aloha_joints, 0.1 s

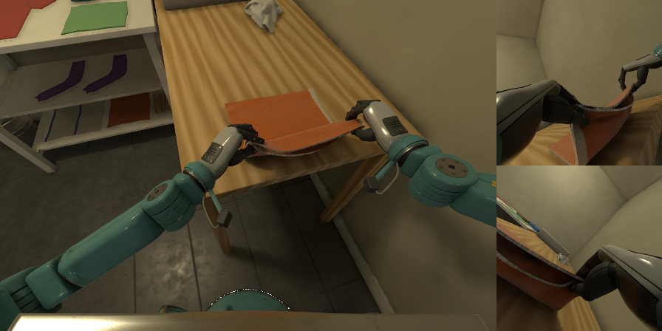R joints 40 70 -57 127 -28 -39 93, 546 -245 97, 66 16 -73, 71 19 68, 4, tips 15 35 124, 17 55 124, 4 54 124. L joints 24 29 -51 123 154 27 -109, 478 -18 95, 51 -64 -58, -64 17 -75, 1, tips 14 -39 126, 21 -55 127, 4 -54 127. Torso joints 220. Base. Head 0 57. Camera 175 0 480, 54 0 -84, 0 -100 0
[0.424, 0.500, -0.885, 2.142, 2.685, 0.475, -1.904, 0.01, 0.014, -0.039, 0.126, 0.021, -0.055, 0.127, 0.004, -0.054, 0.127, 0.693, 1.217, -1.002, 2.211, -0.487, -0.681, 1.623, 0.04, 0.015, 0.035, 0.124, 0.017, 0.055, 0.124, 0.004, 0.054, 0.124, 0.220, 0.000, 0.000, 0.000, 0.002, 0.999]

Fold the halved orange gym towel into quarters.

[0.582, 0.562, -0.957, 2.146, 2.806, 0.567, -1.799, 0.00, 0.019, -0.078, 0.110, 0.019, -0.030, 0.116, 0.005, -0.042, 0.120, 0.874, 1.193, -1.065, 2.196, -0.164, -0.703, 1.399, 0.00, 0.019, 0.063, 0.112, 0.019, 0.039, 0.117, 0.004, 0.047, 0.121, 0.221, 0.000, 0.000, 0.000, 0.001, 0.999]
